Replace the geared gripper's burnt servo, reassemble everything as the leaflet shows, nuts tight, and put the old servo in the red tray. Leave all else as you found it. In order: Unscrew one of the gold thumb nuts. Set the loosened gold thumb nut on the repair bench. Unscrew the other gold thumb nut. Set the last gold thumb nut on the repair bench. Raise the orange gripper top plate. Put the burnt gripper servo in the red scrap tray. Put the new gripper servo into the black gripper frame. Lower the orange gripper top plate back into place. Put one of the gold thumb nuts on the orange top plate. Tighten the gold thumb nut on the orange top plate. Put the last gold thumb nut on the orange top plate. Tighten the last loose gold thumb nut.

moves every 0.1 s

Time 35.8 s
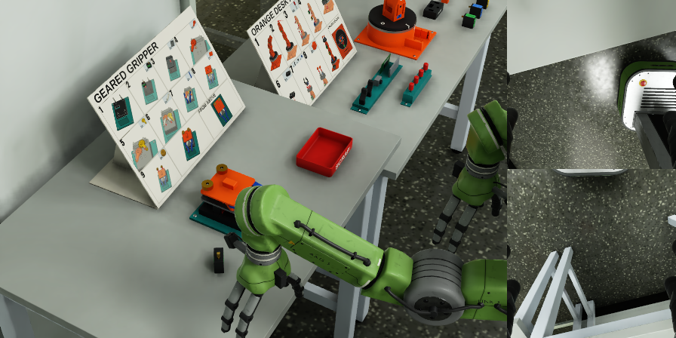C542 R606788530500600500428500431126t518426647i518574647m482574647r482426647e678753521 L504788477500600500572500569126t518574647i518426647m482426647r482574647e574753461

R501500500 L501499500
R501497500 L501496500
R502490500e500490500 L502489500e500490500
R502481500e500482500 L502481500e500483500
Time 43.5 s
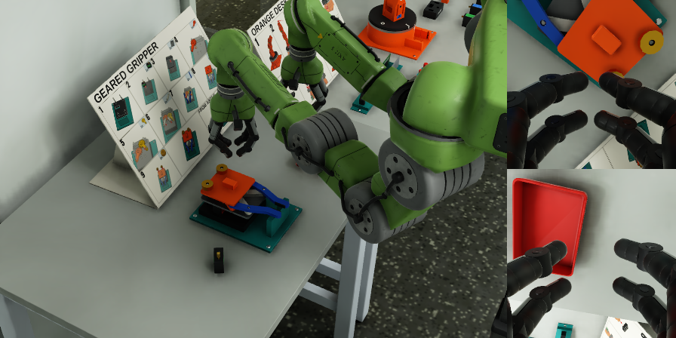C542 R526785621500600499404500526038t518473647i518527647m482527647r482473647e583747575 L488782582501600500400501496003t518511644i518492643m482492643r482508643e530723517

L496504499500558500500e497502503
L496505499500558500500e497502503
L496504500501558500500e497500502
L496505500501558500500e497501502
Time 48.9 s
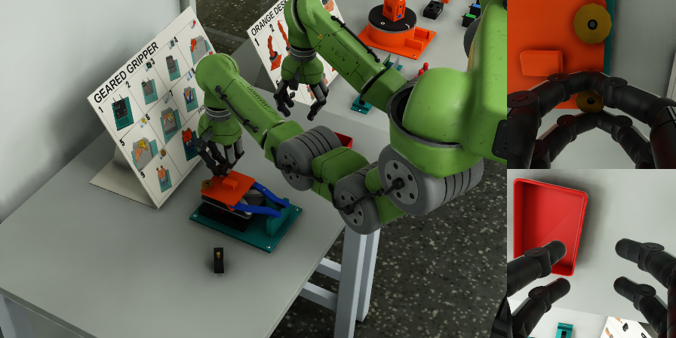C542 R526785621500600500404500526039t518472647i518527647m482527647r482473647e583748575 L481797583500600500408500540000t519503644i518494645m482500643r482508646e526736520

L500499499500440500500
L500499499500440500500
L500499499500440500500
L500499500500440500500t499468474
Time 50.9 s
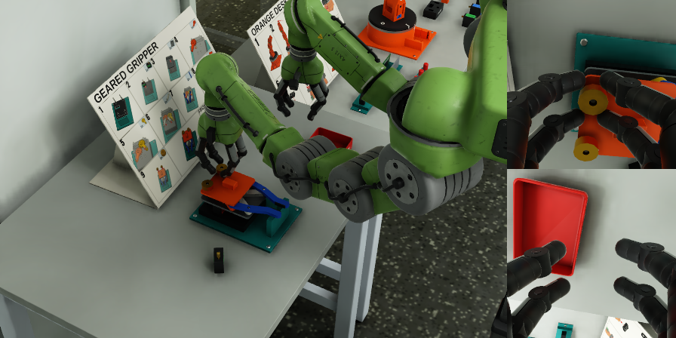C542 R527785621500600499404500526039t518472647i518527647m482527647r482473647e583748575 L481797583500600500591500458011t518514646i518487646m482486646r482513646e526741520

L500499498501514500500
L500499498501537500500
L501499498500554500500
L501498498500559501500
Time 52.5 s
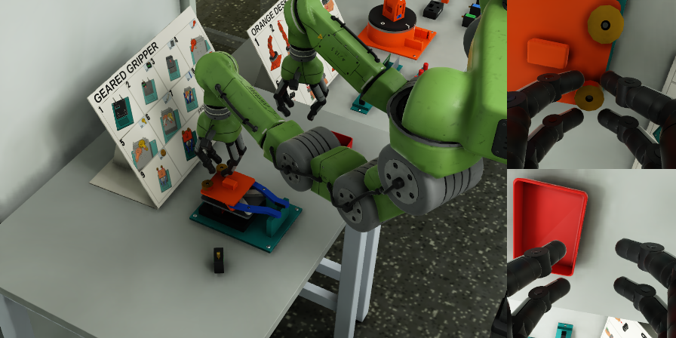C542 R526785621500600499404500526039t518472647i518527647m482527647r482473647e583748575 L481796583500600499410500544012t518514646i518486647m482486647r482514647e526736520

L501498499501559500500
L501499499501559500500
L501499498500559500500
L501499498500559500500
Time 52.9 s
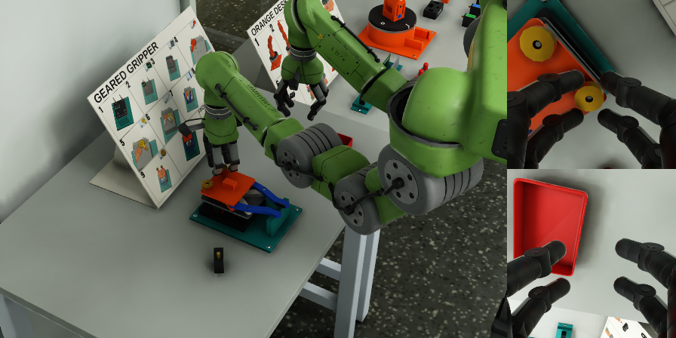C542 R527785621500600500404500526039t518472647i518527647m482527647r482473647e583748575 L481796583500600500478500598012t518514646i518486647m482486647r482514647e526733520

L500498498500560500500
L500498498500560500500
L500499499500560500500
L501501499501560500500
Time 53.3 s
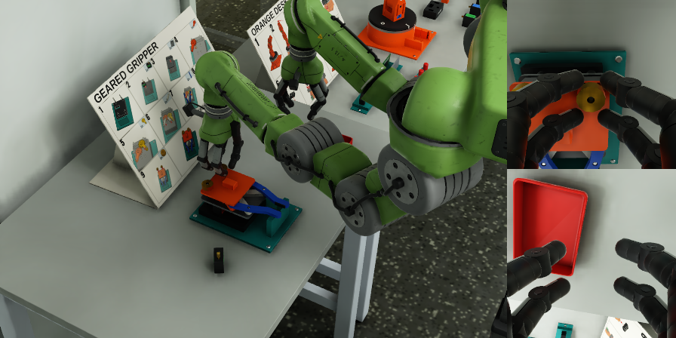C542 R527785621500600499404500526039t518472647i518527647m482527647r482473647e583748575 L481796583500600499563501578012t518514646i518486647m482486647r482514647e526730520

L501501498501560500500
L501502498500559500500
L501502498500546500500t500495500i500505500m500505500r500495500
L500500499500523500500
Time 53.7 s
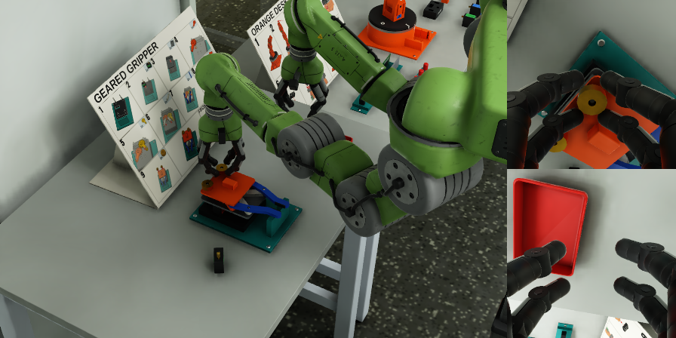C542 R527785621500600500404500526039t518472647i518527647m482527647r482473647e583748575 L481796583500600500600500507011t518513646i518486647m482486647r482513647e526728520

Li500505500m500506500r500495500
Lt500495500i500505500m500506500r500494500
Lt500495500i500505500m500506500r500493499
Li500505500
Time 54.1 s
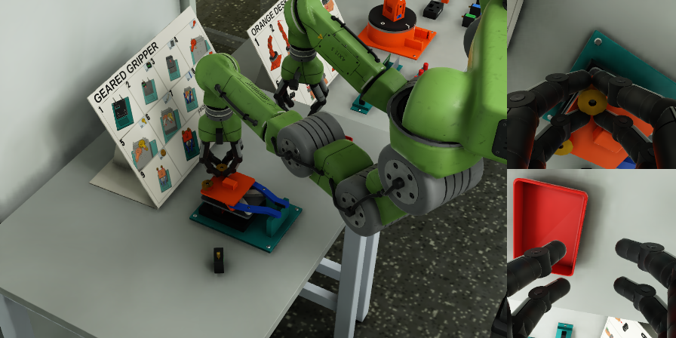C542 R527785621500600500404500526039t518472647i518527647m482527647r482473647e583748575 L481797583500600500600500502000t518507647i518492647m482492647r482509648e526728520

Lt500492496i500514493m500515493r500484492
Lt500478485i500534476m500534476r500465476
Lt500466472i500547455m500547455r500452455
Lt500464470i500547452m500548451r500452451
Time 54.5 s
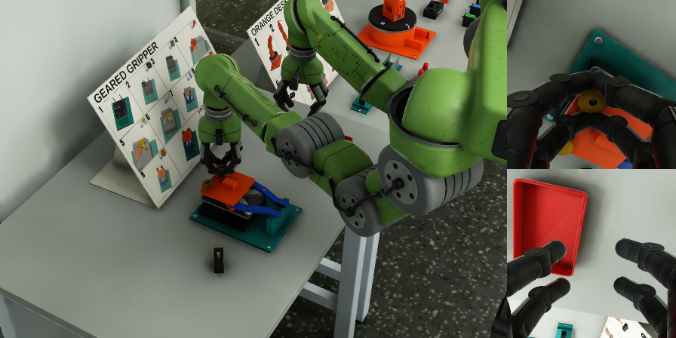C542 R526785621500600500403500526039t518472647i518527647m482527647r482473647e583748575 L481797583500600499600500502000t519505645i518496645m482497645r482503644e526728520

Lt500464471i500548453m500547453r500453454
L501497500501487500500
L501497500501463500500
L501498500500446500500
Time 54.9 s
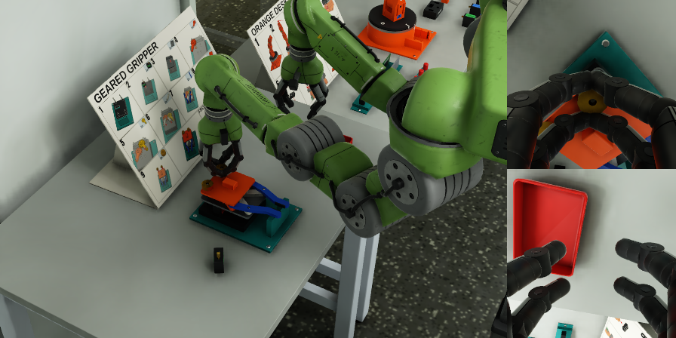C542 R526785621500600500403500526039t518472647i518527647m482527647r482473647e583748575 L481797583500600500593500537000t519504645i518496645m482496646r482503644e526729520

L501498500500440500500m500548452
L501498500500439500500
L500498500500439501500
L500498500500439501500
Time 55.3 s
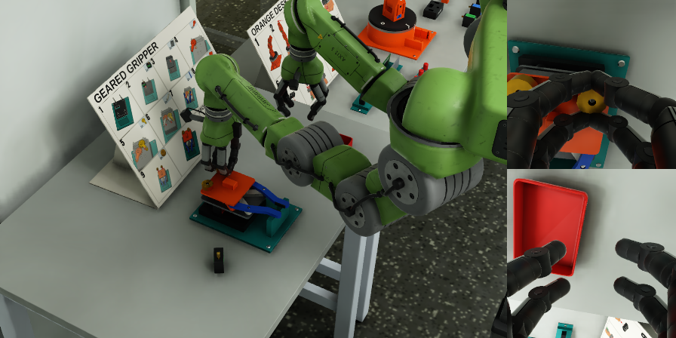C542 R527785621500600500404500526039t518472647i518527647m482527647r482473647e583748575 L481797583500600499529501596000t519504645i518496645m482496645r482502644e526732520

L500498500500440500500
L500498500500440500500r500455456
L500498500500440500500
L500498500500439501500
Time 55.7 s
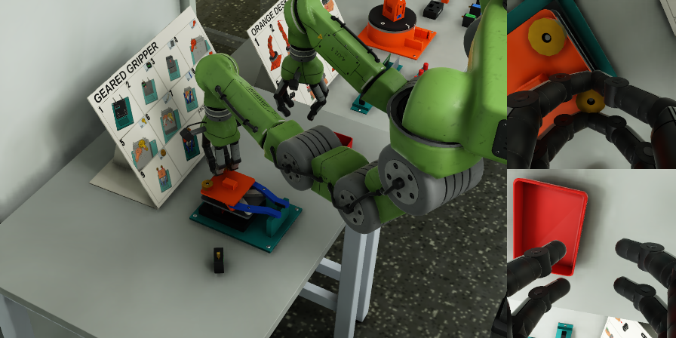C542 R526785621500600500404500526039t518472647i518527647m482527647r482473647e583748575 L481797583501600499444501583000t519504645i518496645m482495646r482502644e526735520

L500498499500439501500
L500498499500439500500
L500498499500440500500m500549451
L500498499500440500500m500549450
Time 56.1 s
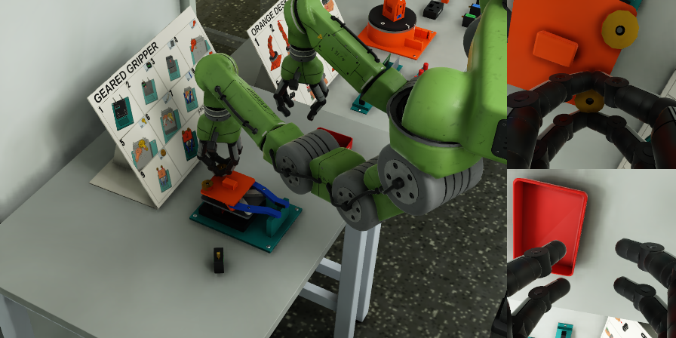C542 R526785621500600500404500526039t518472647i518527647m482527647r482473647e583748575 L481797583500600499400501507000t519504645i518496645m482495647r482502644e526738520

L501498499500440500500
L501498499500440500500
L501498500500441500500
L501498500500440500500
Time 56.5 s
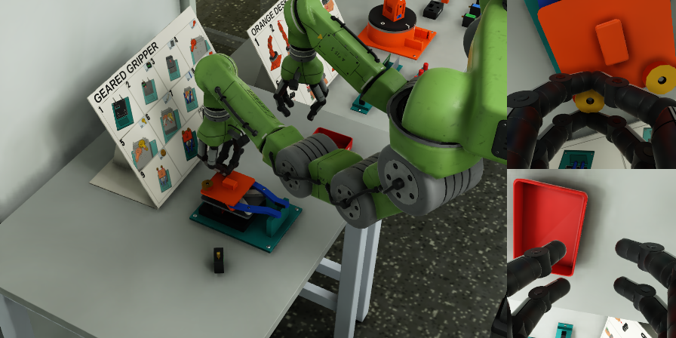C542 R526785621500600500403500526039t518472647i518527647m482527647r482473647e583748575 L481797583501600500432500427000t519504645i518496645m482494647r482502643e526740520

L501498500500440500500
L501498500500440500500
L500498500500441500500
L500499500500440500500
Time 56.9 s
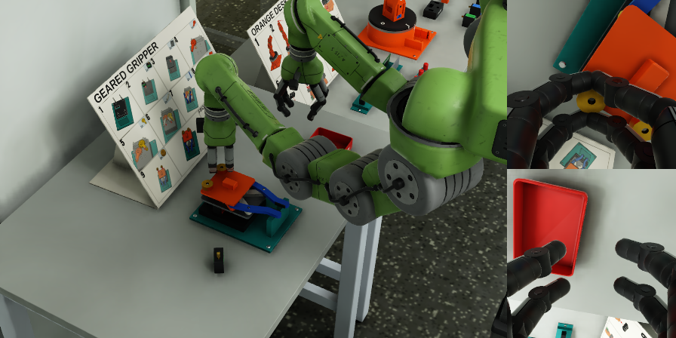C542 R526785621500600500404500526039t518472647i518527647m482527647r482473647e583748575 L481796583501600500515500401000t519504645i518496645m482494647r482502643e526741520

L500499500500440501500
L500498499500440501500
L500499499500440500500
L501499499500454500500t499468475i500545459m500547455r500458462
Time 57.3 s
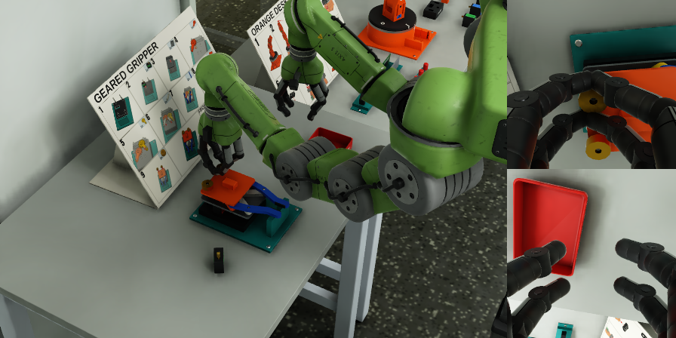C542 R527785621500600500404500526039t518472647i518527647m482527647r482473647e583748575 L481796583500600500586500448000t519504645i518496645m482494647r482502643e526742520

L501499499501477500500t499482489i500528481m500530478r500475483
Lt499502500i500501498m500503496r500501500
L501499499500500500500t500510502i500491501m500493500r500512503
Li500491501r500512503
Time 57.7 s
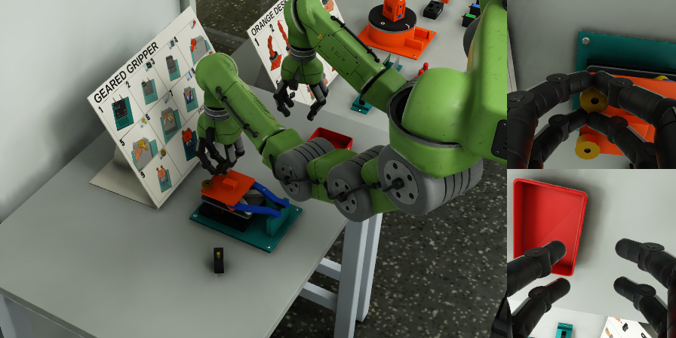C542 R526785621500600500404500526039t518472647i518527647m482527647r482473647e583748575 L481796583500600500591500458001t519509646i518492645m482490646r482504644e526742520

Lr500511503
Li500496501r500510503
Lr500507502
L501499499500514500500r500503501
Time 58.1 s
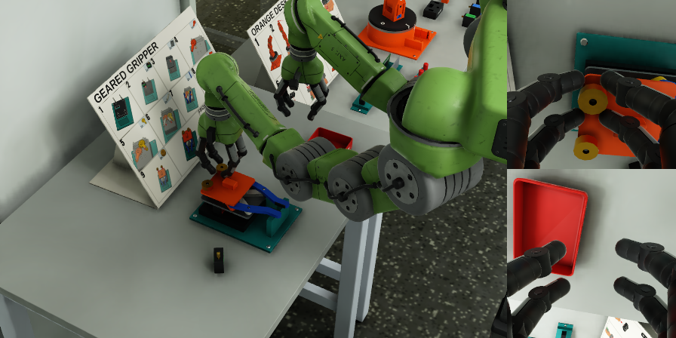C542 R527785621500600500404500526039t518472647i518527647m482527647r482473647e583748575 L481796583500600500590500456012t519514647i518486646m482487647r482515647e526742520

L500499499500537500500r500499500
L500499498500554500500r500499500
L500499498500559500500
L501499498500559500500
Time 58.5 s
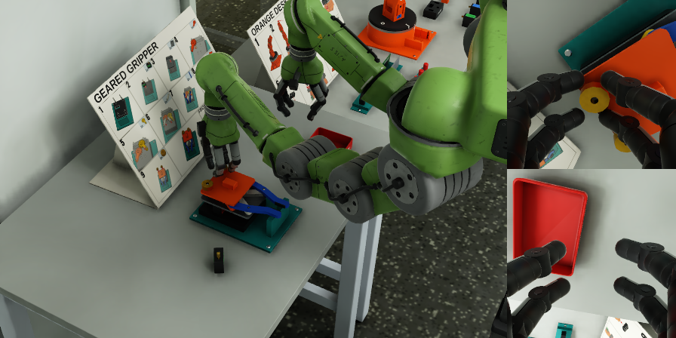C542 R526785621500600499404500526039t518472647i518527647m482527647r482473647e583748575 L481796583500600500532500405012t519514647i518486646m482487647r482515647e526741520

L501498498500560500500
L501498498501560500500
L501499498500560500500
L500499498500559500500
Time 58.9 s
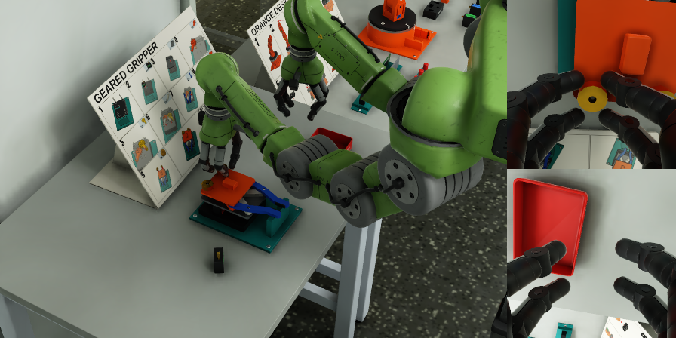C542 R527785621500600499404500526039t518472647i518527647m482527647r482473647e583748575 L481796583500600500446500416012t519514647i518486647m482487647r482515647e526741520

L500498499500559500500e498490503
L500498499500560500500
L501499499500560500500
L501500498500559500500
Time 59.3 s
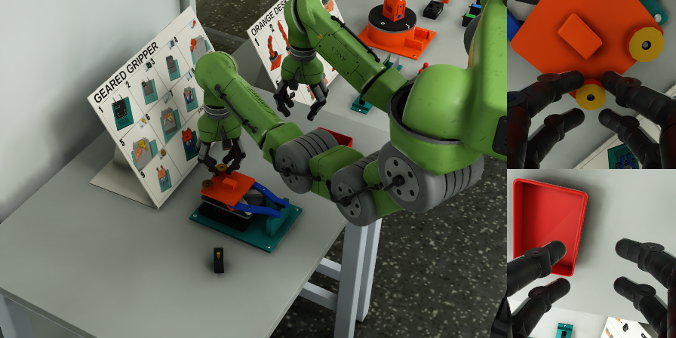C542 R526785621500600499404500526039t518472647i518527647m482527647r482473647e583748575 L481796583501600500401501490012t519514647i518486647m482487647r482515647e526737520

L501498498500559500500
L501498498500559500500
L501498498501560500500
L501498498501560500500
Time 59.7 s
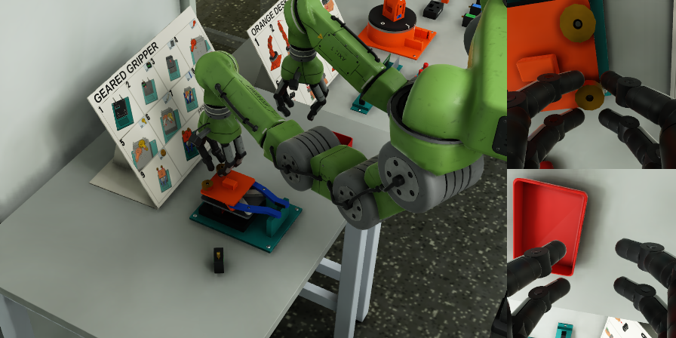C542 R526785621500600499404500526039t518472647i518527647m482527647r482473647e583748575 L481795583500600500430500571012t519514647i518486647m482487647r482515647e526736520

L500499498500559500500
L500499499500560500500
L501498499500560500500
L501498498501559500500
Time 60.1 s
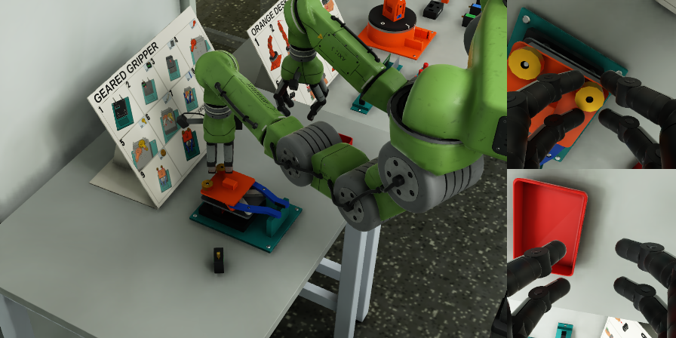C542 R526785621500600499404500526039t518472647i518527647m482527647r482473647e583748575 L481795583500600499512501599012t519514647i518486647m482487647r482515647e526733520

L501499498501560500500
L501500498500560500500
L500500499500559500500
L500501499501559500500
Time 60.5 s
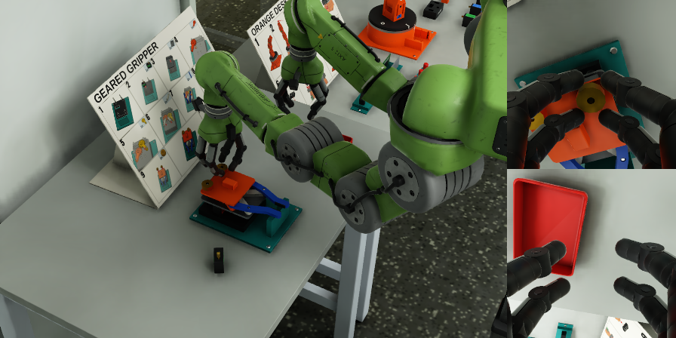C542 R527785621500600500404500526039t518472647i518527647m482527647r482473647e583748575 L481796583500600499585500553012t519514647i518486647m482487647r482515647e526730520

L500502498501559500500
L501502498500547500500t500495500i500505500m500506500r500494500
L501500498500523500500
Lt500495500i500505500m500506500r500494500
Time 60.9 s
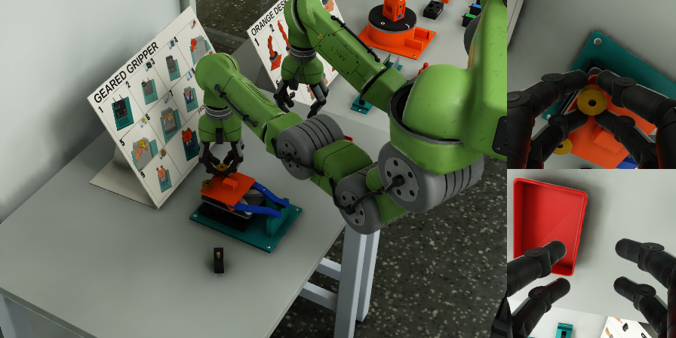C542 R526785621500600499404500526039t518472647i518527647m482527647r482473647e583748575 L481796583500600500600500502004t519510647i518490647m482491647r482510647e526729520

Lt500495500i500505500m500506500r500494500
Lt500495500i500505500m500505499r500494499
Lt500499499i500502499m500503498r500496498
Lt500488495i500517492m500519491r500481491
Lt500475484i500535476m500537475r500463475
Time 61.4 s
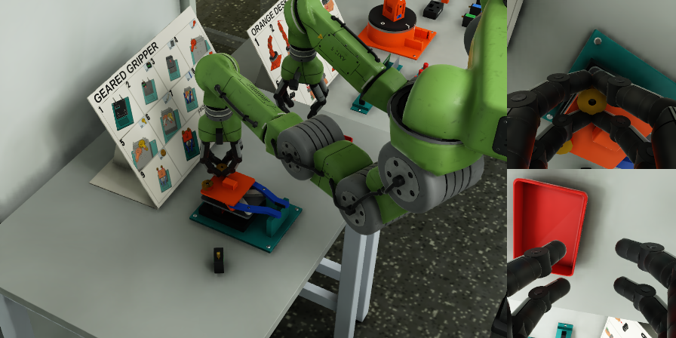C542 R526785621500600500404500526039t518472647i518527647m482527647r482473647e583748575 L481796583500600500600500502000t519506646i518494646m482494647r482507647e526729520

Lt500470480i500540469m500542467r500458467
Re499501501 L500498500500487500500t500464470i500547454m500548451r500451451e499494502
L500498500500463500500
L501498500500446500500t499464470m500547452
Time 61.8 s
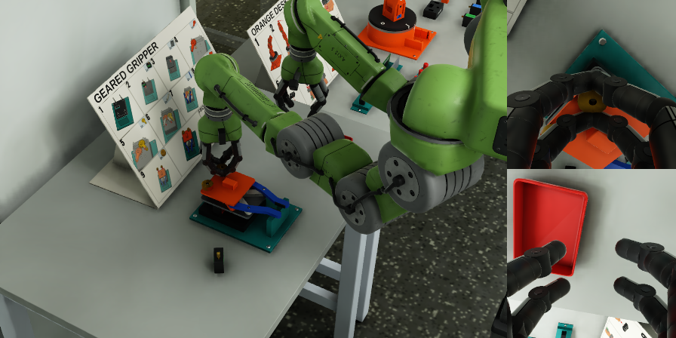C542 R526785621500600500403500526039t518472647i518527647m482527647r482473647e583748575 L481797583500600500596500526000t519503645i518497645m482498645r482504646e526728520

L501498500500440501500
L500498500500439501500
L500498500500439501500
L500498500500440500500
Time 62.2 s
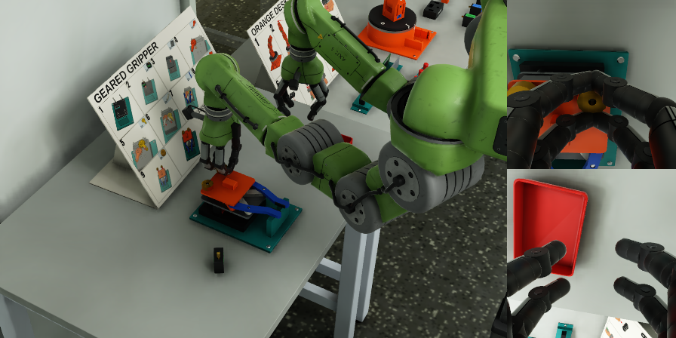C542 R527785621500600500403500526039t518472647i518527647m482527647r482473647e583748575 L481796583500600499540501592000t519503645i518498644m482498645r482505646e526732520

L500498500500439500500i500546455
L500498500500439501500r500450450
L500498500500440501500
L500498500500439500500
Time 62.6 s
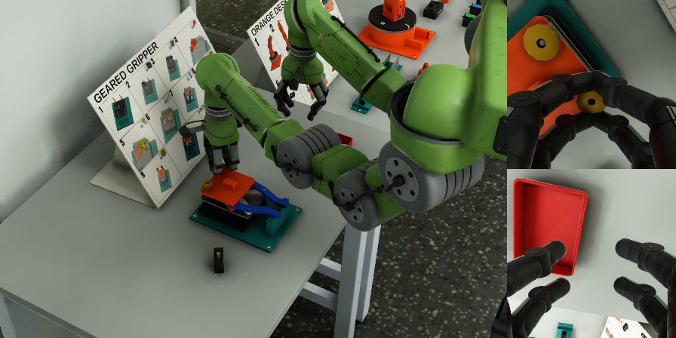C542 R527785621500600500404500526039t518472647i518527647m482527647r482473647e583748575 L481796583500600499454501589000t519503645i518497644m482497645r482505646e526735520

L500498500500439500500
L500498500500440501500
L500498500500440501500
L500498500500439500500
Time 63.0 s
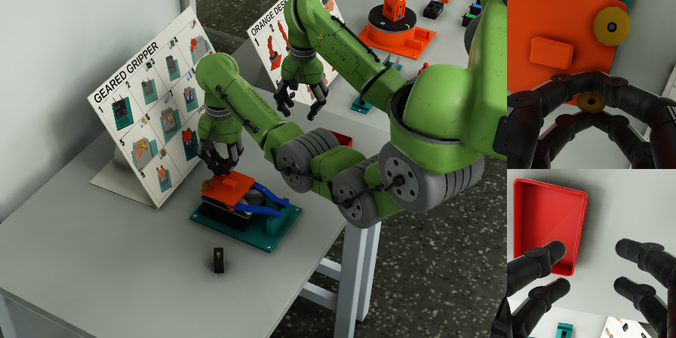C542 R527785621500600500404500526039t518472647i518527647m482527647r482473647e583748575 L481796583500600499402500519000t519504646i518497644m482497645r482505647e526737520

L499498500500439500500
L499498500500439500500i500545456
L499498499500439501500
L499498499500440501500
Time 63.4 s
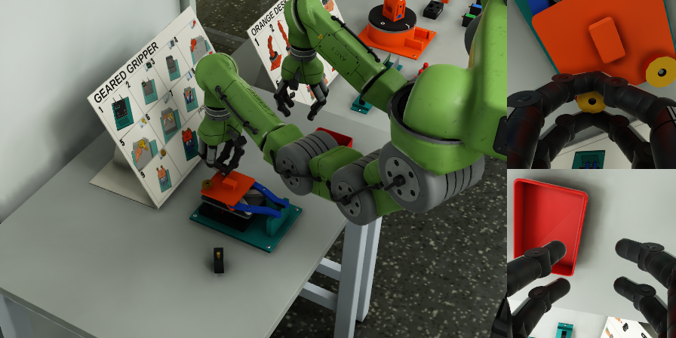C542 R527785621500600500404500526039t518472647i518527647m482527647r482473647e583748575 L481796583501600500424500435000t519504645i518498644m482497645r482505647e526739520

L499498499500440500500
L499498499500439500500
L500498499500439500500
L500498499500439500500
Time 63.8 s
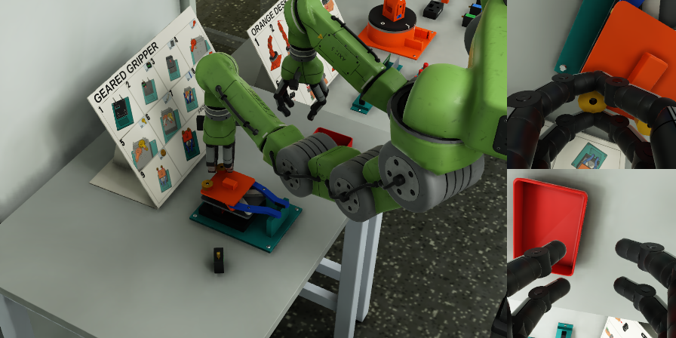C542 R527785621500600500404500526039t518472647i518527647m482527647r482473647e583748575 L481796583501600500503500400000t519505646i518498644m482497645r482506647e526740520

L500499499500440500500
L500499498500440501500
L501499498500440501500
L501499499500454500500t499465473i500542462m500545458r500452455
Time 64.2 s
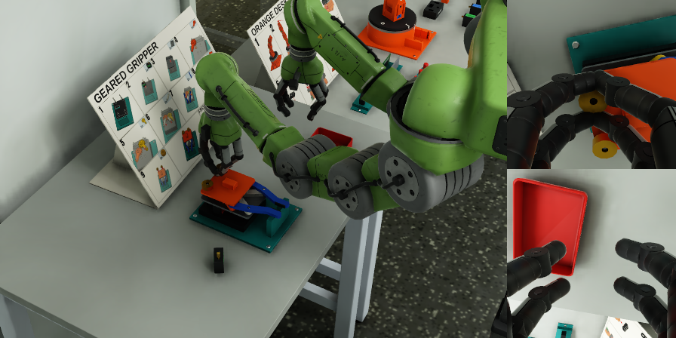C542 R526785621500600500404500526039t518472647i518527647m482527647r482473647e583748575 L481796583500600500581500441000t519506646i518498644m482497645r482506647e526741520

L501499499501477500500t499480486i500525483m500527480r500470478
Lt499500498i500499499m500500498r500497496
Lt500507500i500487503m500489501r500508500
Lt500507501
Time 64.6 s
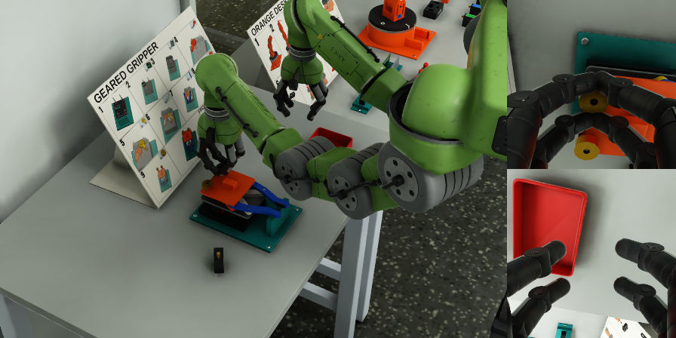C542 R526785621500600500403500526039t518472647i518527647m482527647r482473647e583748575 L481796583500600500591500458000t518508645i518498643m482496644r482505645e526741520

Lt500507502i500487504m500488503r500511502
Lr500508502
Lt500501500i500498501m500498501r500505501
L500497498500513500500r500501500
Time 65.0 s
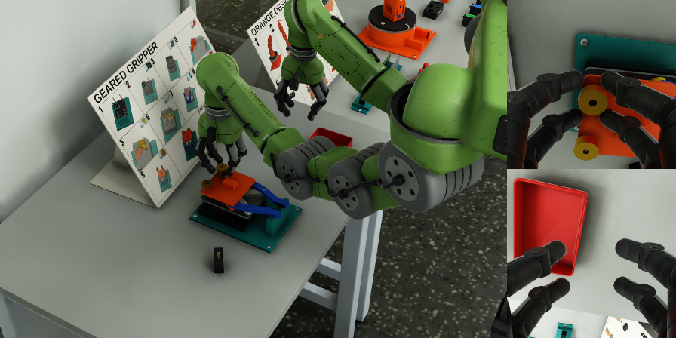C542 R527785621500600499404500526039t518472647i518527647m482527647r482473647e583748575 L481796583500600501591500458012t519514647i518486647m482485647r482516647e526741520

L500494498500537500500m500501500r500498500
L500492498500553500500
L501492498500558500500r500498500
L502493498500559500500t500506500i500495499m500495499r500505499
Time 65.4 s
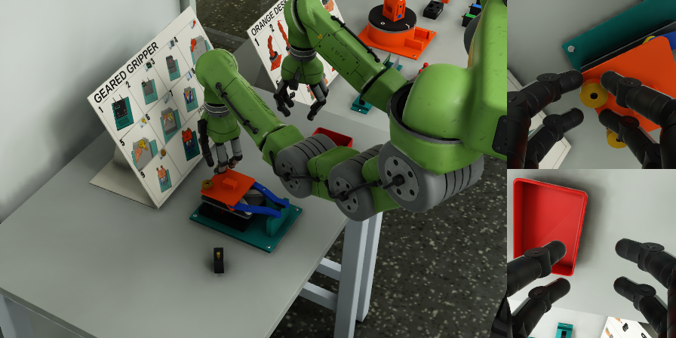C542 R526785621500600499404500526039t518472647i518527647m482527647r482473647e583748575 L481794583500600501543500410013t519514646i518485647m482486647r482514647e526740520

L502496499500557500500t500509500i500491499m500491499r500509499
L503499499500556500500m500491500r500509500
L503500498500555500500i500494500
L503499498500555500500
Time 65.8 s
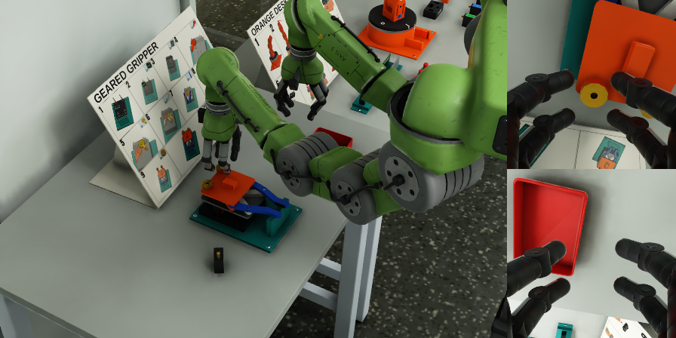C542 R527785621500600499404500526039t518472647i518527647m482527647r482473647e583748575 L482793583501600500461500408029t519523647i518477646m482477646r482523647e526739520

L503499499500555500500
L504499499500555500500
L504499499500555500500
L503499499500555500500
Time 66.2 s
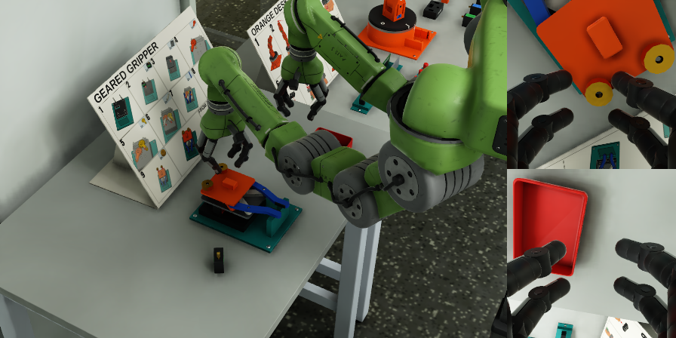C542 R526785621500600499404500526039t518472647i518527647m482527647r482473647e583748575 L483793584500600500406500466030t519523646i518477646m482477647r482523647e527738520

L503500498500555500500
L503499498501555500500
L503499498501555500500
L503499498500555500500
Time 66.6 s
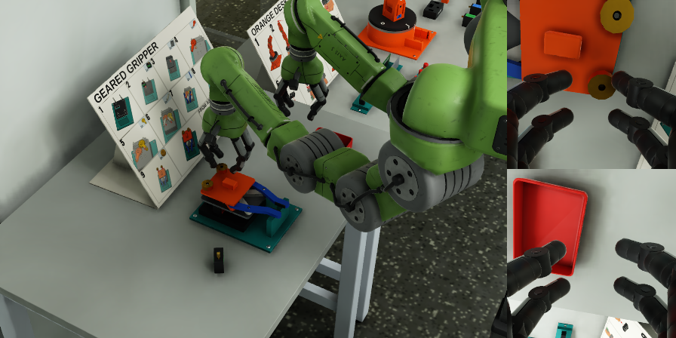C542 R526785621500600499404500526039t518472647i518527647m482527647r482473647e583748575 L484793584500600500411501546030t519523646i518476646m482477647r482523647e528737520

L503499499500555500500
L503499499500555500500
L503500499500555500500
L503501498501542500500
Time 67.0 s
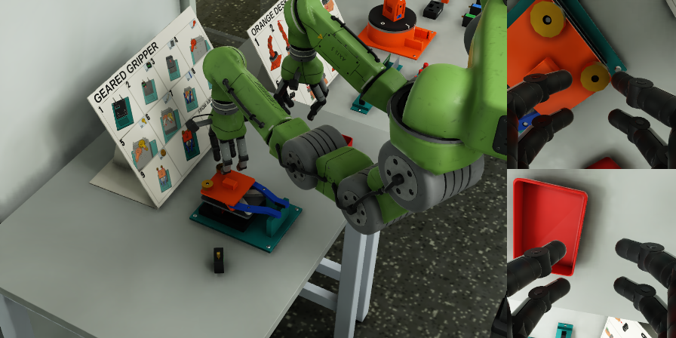C542 R527785621500600499404500526039t518472647i518527647m482527647r482473647e583748575 L485793584500600499474501597030t519523646i518476646m482477647r482523647e528734520

L502503498501521500500
L501506498
L500507499
L500505499t500495500i500504500m500505500r500495500
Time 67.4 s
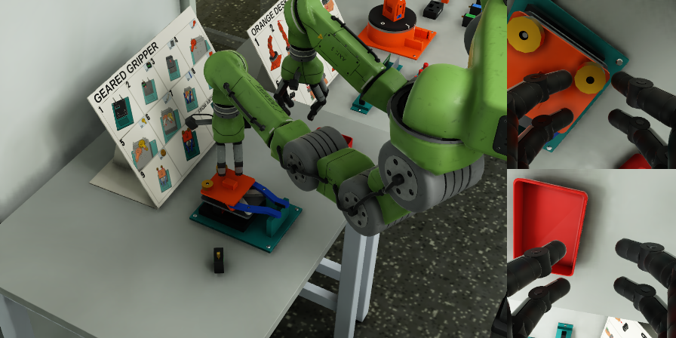C542 R527785621500600500404500526039t518472647i518527647m482527647r482473647e583748575 L486796584500600500493500600030t519523646i518476646m482477647r482523647e528735519

hold
Lt500495500i500504500m500505500r500495500
L501499498t500499500i500501500m500501500r500499500
Lt500491497i500515495m500514495r500486495
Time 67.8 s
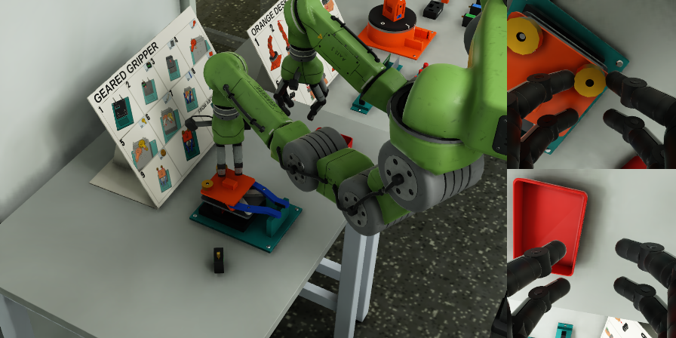C542 R526785621500600500404500526039t518472647i518527647m482527647r482473647e583748575 L486796584500600500492500600023t519518647i518479647m482481647r482519647e529735519

Lt500482492i500527488m500526487r500474487
Lt500485493i500522490m500521490r500479490
Lt500484494i500522491m500512495r500488495
Lt500487495i500520493m500507498r500493498
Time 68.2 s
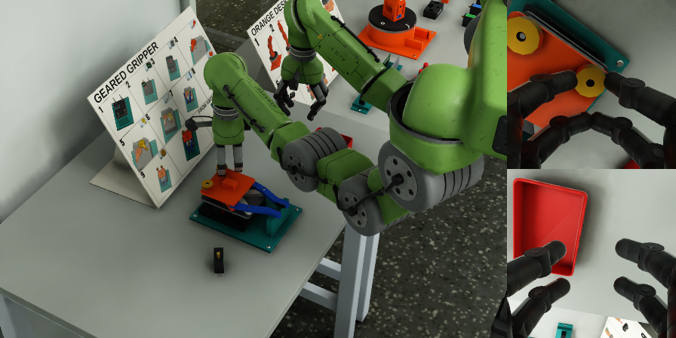C542 R526785621500600500404500526039t518472647i518527647m482527647r482473647e583748575 L486796584500600500492500600019t519516646i518481646m482494642r482506642e529736519

Li500518494m500506499r500494499
Lt500489496i500517494m500505498r500495498
Lt500491497i500514495m500502499r500497499
Lt500493498i500512496m500500501r500499500
L501498497t500494498i500510497m500498501r500502501
Lt500495498i500508498m500497501r500503501
Lt500495498i500505498m500496501r500504501
